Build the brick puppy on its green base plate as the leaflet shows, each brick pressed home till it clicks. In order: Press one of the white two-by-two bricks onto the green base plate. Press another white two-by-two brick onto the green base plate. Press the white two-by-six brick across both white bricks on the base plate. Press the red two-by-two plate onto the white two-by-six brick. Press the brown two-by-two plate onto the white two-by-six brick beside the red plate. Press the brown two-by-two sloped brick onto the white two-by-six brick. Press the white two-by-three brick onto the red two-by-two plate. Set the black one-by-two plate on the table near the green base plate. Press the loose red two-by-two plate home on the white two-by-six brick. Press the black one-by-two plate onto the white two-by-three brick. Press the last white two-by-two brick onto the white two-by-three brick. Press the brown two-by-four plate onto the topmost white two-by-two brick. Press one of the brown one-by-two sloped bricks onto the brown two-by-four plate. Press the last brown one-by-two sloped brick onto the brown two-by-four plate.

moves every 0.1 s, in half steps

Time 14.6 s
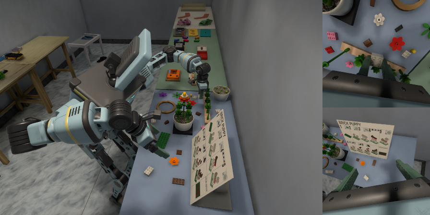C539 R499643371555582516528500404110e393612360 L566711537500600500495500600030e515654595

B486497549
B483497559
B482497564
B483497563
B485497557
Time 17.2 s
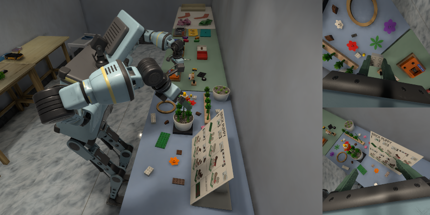C539 R517622408548581533557499418110e418590369 L530690586502600499464501593030e462627623

R498460499498500499500e491450509 L500460500e497434490
R500456500500500497500e492448511 L502454501e496430488
R500460500e492450511 L500458500e498432486
R499462502e494450513 L500462500e498434486
R500464500e495450514 L500464500e497432483
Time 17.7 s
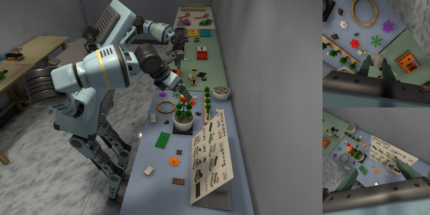C539 R517611408549581532557498418110e416576372 L530679586502600500464501593030e461609619

R503466500e498450516 L500466500e499432480
R504478501500500503500e503454517 L500476500e503436475
R507492500e507464515 L500490500500500503500e507450476
R508508499500500503500e509486509 L500506500e510476482
R507512497500500503500
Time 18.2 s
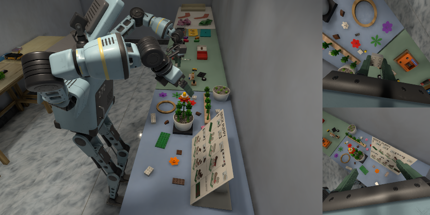C539 R519609408547582533557500418110e416566376 L530676586500600500463500593030e463594613

hold
hold
L497494500500500500500
hold
L499500502
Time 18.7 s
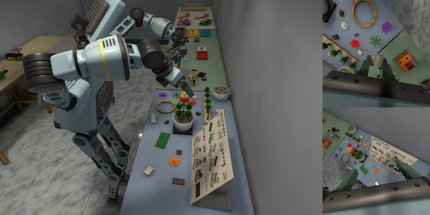C539 R519608408547582533557500418110e417567376 L530676586500600500463500593030e463594613

R500498500 L491502506
L477508515500504500500
L460514526500506500500
L442522540500506500500
L433528546500508500500
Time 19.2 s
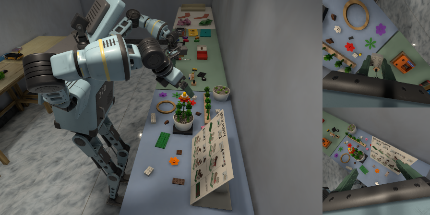C539 R519608408547582533557500418110e417567376 L519680593500600500468500595030e455598621

L437526541500508500500
L445522537502506501500
L449520535500506503500e438592542
L457518526500506503500e442640537
L468516517500506500500e456654518
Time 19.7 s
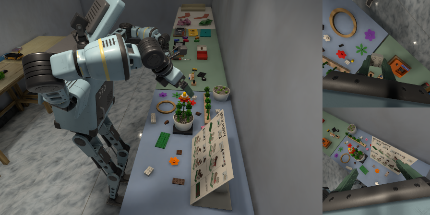C539 R518608408547582533557500418110e417567376 L506686601500600499474501597030e437622633

L474514513e470628501
L475510514502502501500e475586494
L471512516500504503500e472560495
L472512515500504500500
L465520505502506501500
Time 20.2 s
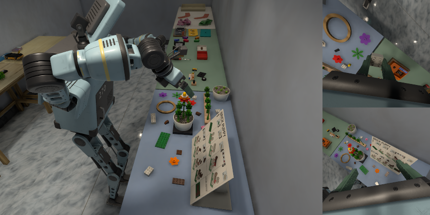C539 R518608408547582533557500418110e417567376 L499690605500600500478500598030e429647633

L461522492502510501500
L471522465500510500500
L486520436500510500500
L499514426500510500500
L506510429500508500500e539466503
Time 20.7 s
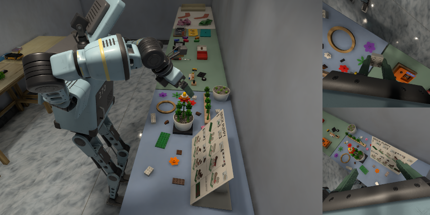C539 R518608408547582533557500418110e417567376 L494695592500600501487499599030e428649632

L507510431498506499500
L504510435497506500500e543494491
L503510436497506500500e539538479
L507510434498506499500
L507514424500508500500
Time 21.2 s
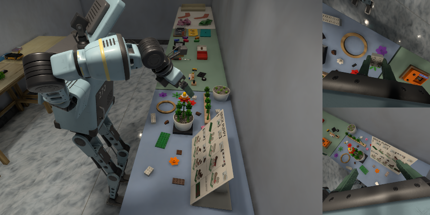C539 R518608408547582533557500418110e417567376 L495698573500600500494500600030e439653628

L508514408500510500500
L510514399500512500500
L508516398500512500500
L507516400500510500500
L508516398500510500500
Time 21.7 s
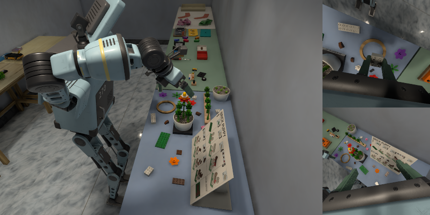C539 R518608408547582533557500418110e417567376 L497702546500600500504500600030e456671609

L508516398500510500500
L507516400499510502500
L509518401499512502500
L509522401500512500500
L508528403498510499500e536508428
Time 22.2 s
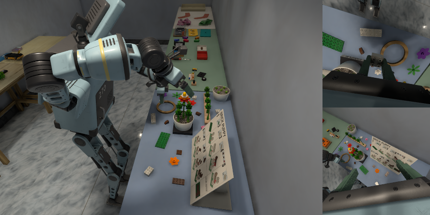C539 R518608408547582533557500418110e417567376 L498707518499600501515499599030e469679586

L505532406498510499500e540490440
L506538409498510499500e544476448
L506544409498510499500e547468447
L505548410498512499500e543468442
L506548411498510499500e528484432
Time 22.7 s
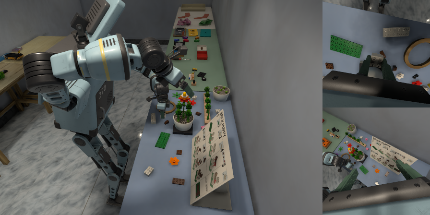C539 R518608408547582533557500418110e417567376 L499718492500600501525499597030e481674569

L505548413499510502500
L503548416499510502500
L503548426498510499500
L503546441498508499500
L502538462
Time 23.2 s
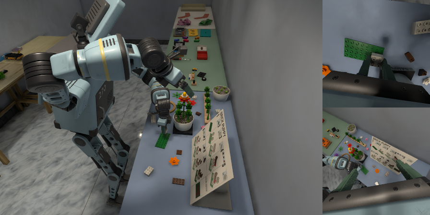C539 R518608408547582533557500418110e417567376 L500731472500600501533500594030e481675549

L501530481498502499500
L500520493
L500510497
hold
L500502500
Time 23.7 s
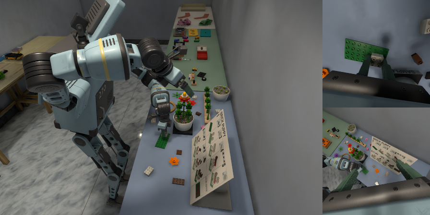C539 R518608408547582533557500418110e417567376 L500735471500600500534500594030e480676546

hold
hold
hold
L497500500500502500500
L497500500500504500500
L497504500502504501500
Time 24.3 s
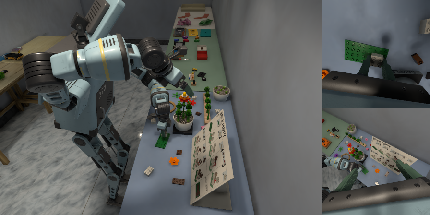C539 R518608408547582533557500418110e417567376 L499735471500600500535500594030e480676546

L500506500
L500508500
L500508500
L500508500
L500508500
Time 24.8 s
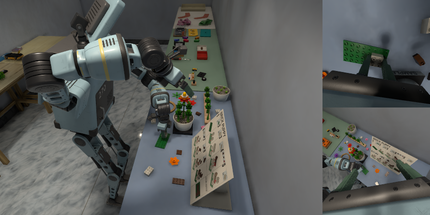C539 R518608408547582533557500418110e417567376 L499737471500600500536500593030e480676546

hold
hold
L499510502
L499514502
L499518502
L499518502500500500500
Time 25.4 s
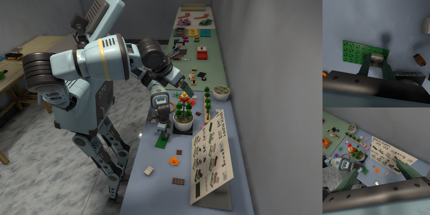C539 R518608408547582533557500418110e417567376 L499737470500600500536500593030e480676545

L499522502
L499524502
L499526504
hold
hold
L499512504
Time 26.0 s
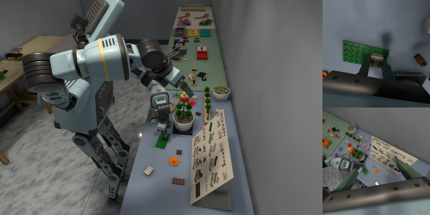C539 R518608408547582533557500418110e417567376 L499737470500600499536500593030e480677546

L499502504
L498498503
L499498502502500501521
hold
hold
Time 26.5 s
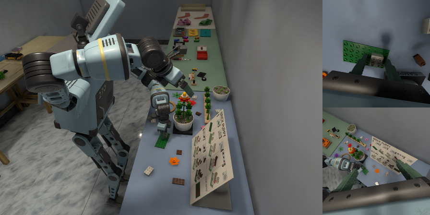C539 R518607408547582533557500418110e417567376 L499737471500600500536500593051e480676546

hold
hold
L500498500
L500494500
L500486503500498500500e498502503
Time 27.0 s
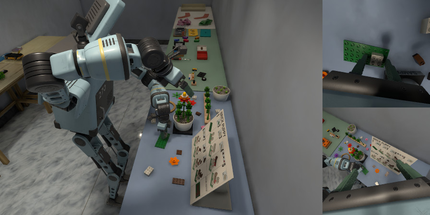C539 R518607408547582533557500418110e417567376 L499736471500600500536500593051e480676546

L497478508500494500500
L494474515500488503500
L493470524501482506500
L490472535501476506500
L486476544501470506485
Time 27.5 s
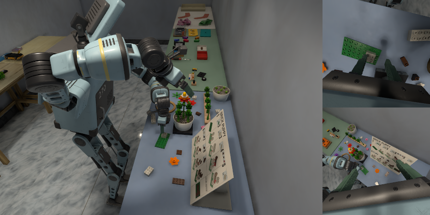C539 R518608408547582533557500418110e417567376 L498728477497600500520500598051e481676552

L485480548500466507500
L485480548500464507500
L484482547501464508500
L487482547501464508500
L485482548499464509500e492496553
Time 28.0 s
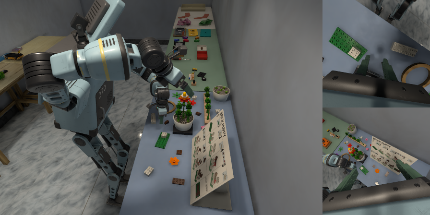C539 R518608408547582533557500418110e417567376 L494723491490599498485500599036e478678565

L485482548497464508500e494490557
L487480547498466506500
L487482547497466508500
L487480547497464508500
L487480547497464508500
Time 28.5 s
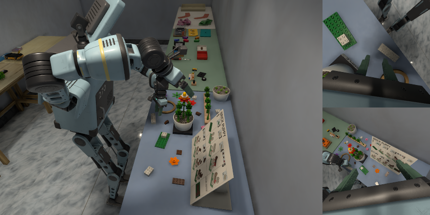C539 R518608408547582533557500418110e417567376 L490717504485598491453501588036e475676580

L487482547497464508500
L487482547495464507500
L488480545497464505500
L489480546497466505500
L491482547494466505500
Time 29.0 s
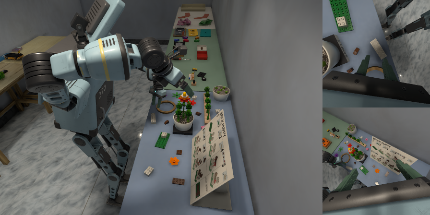C539 R518608408547582533557500418110e417567376 L487712517484597481426501567036e467674596

L495486548494466505500
L510494549495466504500
L524504549495466504500e464488543
L541514549495468504500
L554520545493468503500
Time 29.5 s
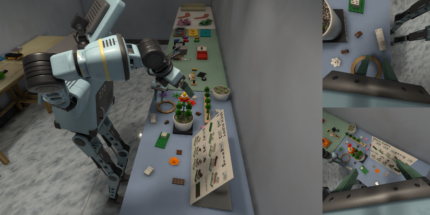C539 R518608408547582533557500418110e417567376 L494713530487595471408500540036e458670609

L558518539492466501500
L556518535494466501500
L555514529494466501500
L553512525493464500500
L550512526493464500500
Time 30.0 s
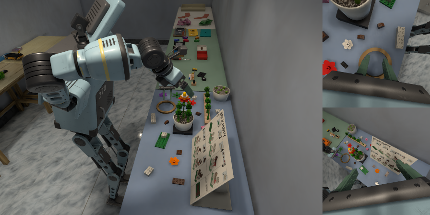C539 R518608408547582533557500418110e417567376 L508716538496593463401500511036e454669612

L552510527494464498500
L552508527494464498500
L552510527492464497500
L552510527492464497500
L552508527492464497500
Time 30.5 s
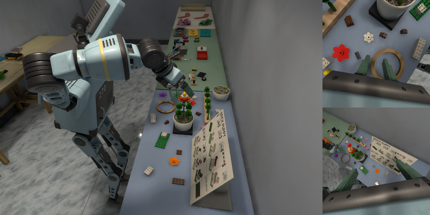C539 R518608408547582533557500418110e417567376 L524719546512590457404500473036e453670613

L552510527492466497500
L552510527495466497500
L551510528495464497500
L553508530493464495500
L553510530495464494500
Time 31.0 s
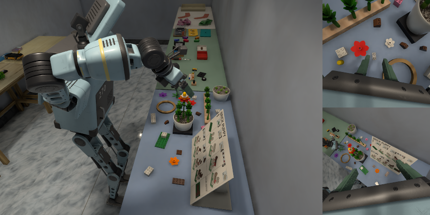C539 R518608408547582533557500418110e417567376 L539722553529586458418500443036e453672611

L553510530495464494500
L553510530495464494500
L553508530495464494500
L553508530497464493500
L551510531497464493500
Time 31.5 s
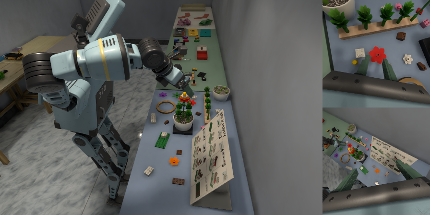C539 R518608408547582533557500418110e417567376 L554725561546583468442500418036e455675607

L551510531496464492500e510518473
L550510530497466493500e511518471
L542514527499470494500
L535518523499474494500
L526516516499482494500
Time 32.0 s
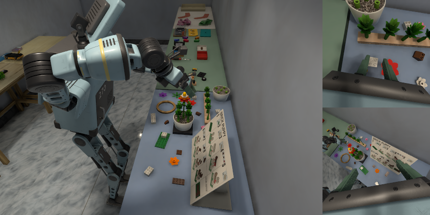C539 R518608408547582533557500418110e417567376 L566729568558579480468500405036e459679600

L513516509500490497500
L505512503
L502506501
hold
hold
hold
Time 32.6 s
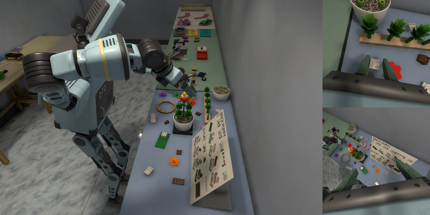C539 R518608408547582533557500418110e417567376 L567731569559579482470500404036e460680598

L500502500
hold
L501504498
L502506497
L501510498
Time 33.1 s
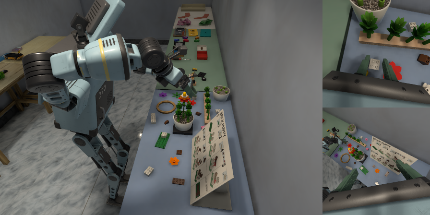C539 R518608408547582533557500418110e417567376 L567732569559579482470500405036e460680597

L500510500
L500510500
L500510500
L500510500
L500512500
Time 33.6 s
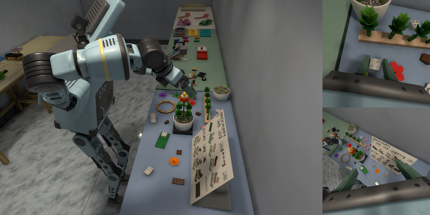C539 R518608408547582533557500418110e417567376 L567735569559579482470500404036e460681596

L500512500
L500510500
L500510500
L500508500
L500506500
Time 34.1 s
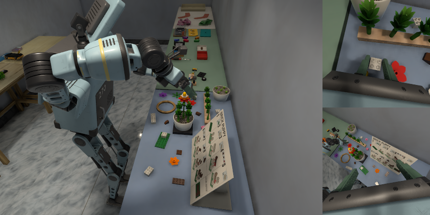C539 R518608408547582533557500418110e417567376 L567737569559579482470500405036e460681595

hold
hold
hold
L500500500500502500463
L500502500
L500500500500500500500
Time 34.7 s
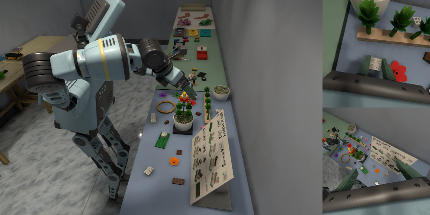C539 R518608408547582533557500418110e417567376 L567738569559579481470500405031e460681595

L498496499
L496484495
L491472489
L480460476
L470450459
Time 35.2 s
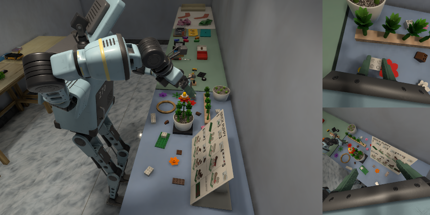C539 R518608408547582533557500418110e417567376 L565732566559579481470500405030e458681598

L459444447500502500500
L452442437
L448442432500502500500
L447442429
L445442429499502502500
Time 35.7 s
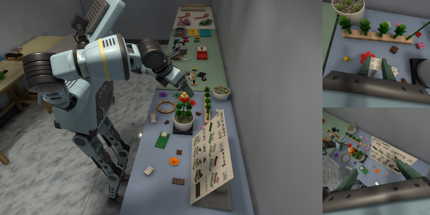C539 R518608408547582533557500418110e417567376 L549714548559578481469500405030e454682601

L446442428
L446444428500502500500
L446444428500502500500
L447448426
L448452422
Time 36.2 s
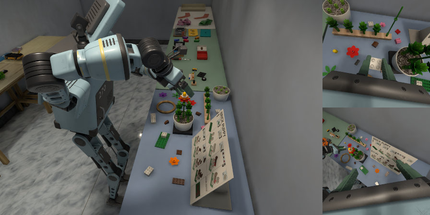C539 R518608408547582533557500418110e417567376 L534699528559578480468500405030e456684596

L447456419500502500500
L447460416
L449462415e543496450
L449464415499502502500e559472461
L451468414e566460461
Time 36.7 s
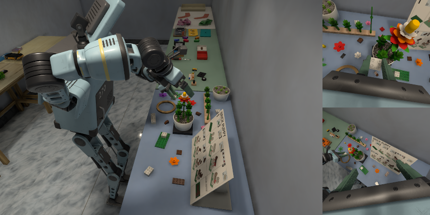C539 R518608408547582533557500418110e417567376 L519688505558579479466500406030e466684583

L452472412e568456448
L455474407e567452437
L459478405e562450426
L461482402500502500500e556446420
L463486403e550440415
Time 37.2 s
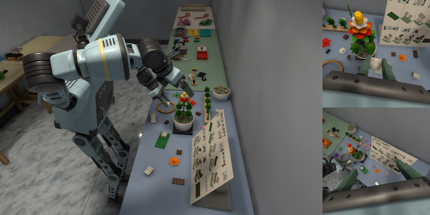C539 R518608408547582533557500418110e417567376 L506682479558579479465500406030e484670565

L464486401e545436412
L465488404e535434412
L468502417e523444423
L474518430e514454439
L482548453e508472461
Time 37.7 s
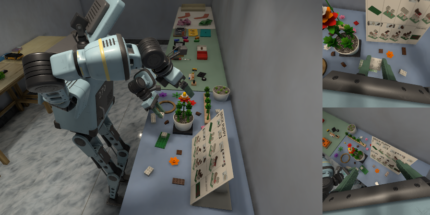C539 R518608408547582533557500418110e417567376 L497684457558579479465501406030e492654542

L490570473e504482483
L496588488e503488495
L500598497498502499500e497512500
L499606502e487540505
L499608502e480550503
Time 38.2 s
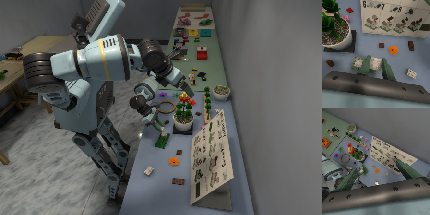C539 R518608408547582533557500418110e417567376 L497710455558578478465500406030e491656540

L500600503
L499596502
L499578502e487522491
L500556500e498500486
L500532500e500498490
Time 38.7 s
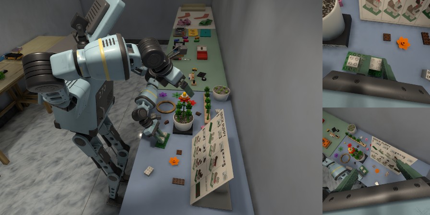C539 R518608408547582533557500418110e417567376 L497730455558578478464500407030e487664538

L497518500
L500506500
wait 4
L499500502
L498502503
L498506503
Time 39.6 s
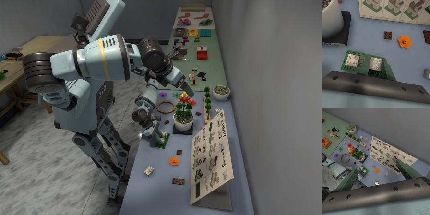C539 R518608408547582533557500418110e417567376 L496732455558579478464500407030e486664538

L499510502
L500510500
L500510500
L500510500
L500512500
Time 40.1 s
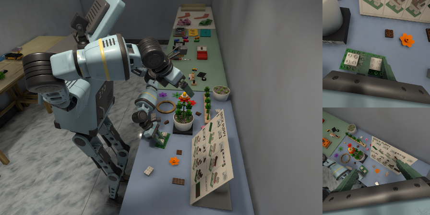C539 R518608408547582533557500418110e417567376 L496735455558578478464500407030e486666538

L500514500
L499516502e500496493
L499518502e502490490
L499522502e502494490
L499526502e500502493
